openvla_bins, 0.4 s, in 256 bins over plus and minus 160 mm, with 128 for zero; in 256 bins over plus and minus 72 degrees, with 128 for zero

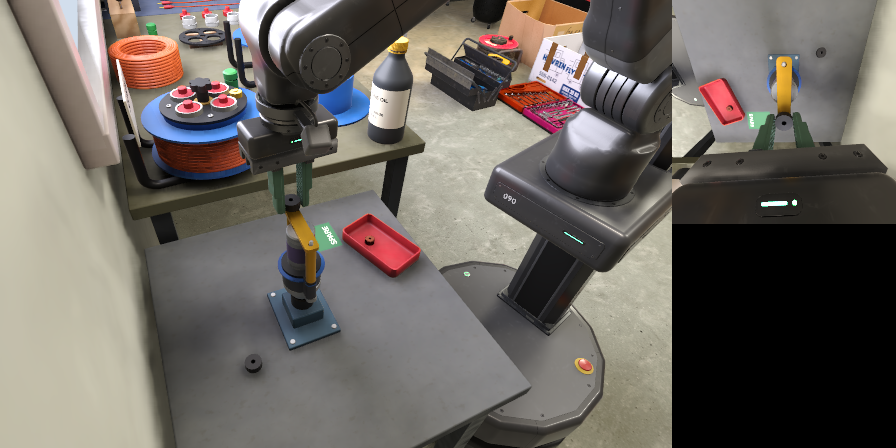R -61 -33 555, -5 73 69, -87 31 -38, 25. Base. Camera 1265, 4 -73 -69

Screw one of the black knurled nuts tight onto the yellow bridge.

128 128 128 124 190 187 1 128 128 128
